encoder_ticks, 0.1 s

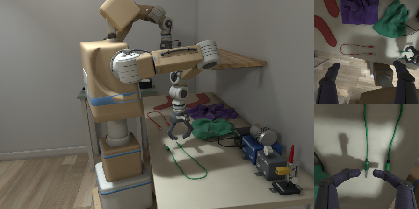R joints 99 10 -124 121 -58 -9 17, 274 -151 45, 0 -1 -100, -100 1 0, 26, tips 0 -22 130, 0 21 130. L joints 144 16 -115 105 -69 47 -94, 344 161 344, 0 0 -100, 0 -100 0, 126, tips 0 75 146, 0 -74 147. Torso joints 521. Base. Camera -180 -1146 581, 31 90 -31, 94 -34 -5
3176,2167,636,3427,1387,1942,2236,26,0,-22,130,0,21,130,3690,2232,739,3244,1268,2581,984,126,0,75,146,0,-74,147,521,0,0,2048

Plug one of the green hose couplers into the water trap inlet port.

3163,2168,631,3419,1392,1932,2228,26,0,-21,129,0,21,130,3688,2233,739,3246,1269,2579,986,126,0,75,146,0,-74,147,522,0,0,2048
